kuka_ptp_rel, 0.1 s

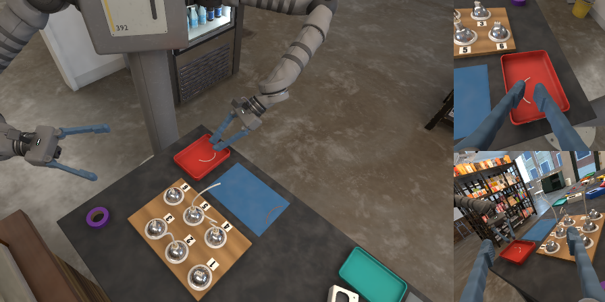R joints 20 54 -31 108 -57 51 -80, 497 -132 180, 24 97 -7, 94 -25 -25, 124. L joints 84 74 -113 119 128 -33 126, 429 193 65, 17 -73 -66, -98 -22 -1, 15. Camera 1002 81 756, -61 16 -78, 21 98 4

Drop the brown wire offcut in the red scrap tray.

R: PTP_REL {A1 0.03, A2 -0.02, A3 -0.02, A4 -0.05, A5 -0.01, A6 0.02, A7 -0.01}
L: PTP_REL {A1 1.89, A2 -3.05, A3 0.60, A4 -4.13, A5 -0.18, A6 -5.35, A7 0.43}
L: GRIP(13.2)
